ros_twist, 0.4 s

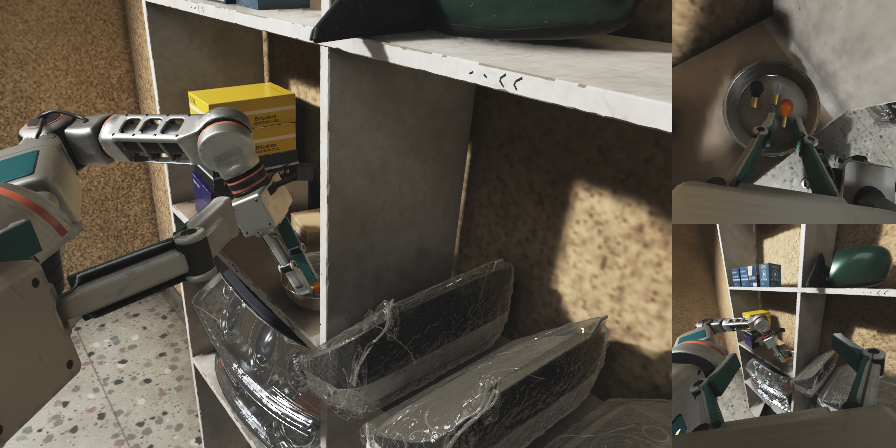R 341 107 368, 6 100 -7, 97 -4 22, 144. L 361 561 41, 46 -1 -89, -2 -100 0, 29. Camera 536 -194 539, -14 88 -45, 99 17 2

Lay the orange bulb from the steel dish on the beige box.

right_twist: {linear: {x: 0.000, y: 0.000, z: 0.000}, angular: {x: 0.00, y: 0.00, z: 0.00}}
right_gripper: {position: 0.144}
left_twist: {linear: {x: 0.002, y: 0.002, z: -0.001}, angular: {x: 0.00, y: 0.01, z: 0.00}}
left_gripper: {position: 0.029}
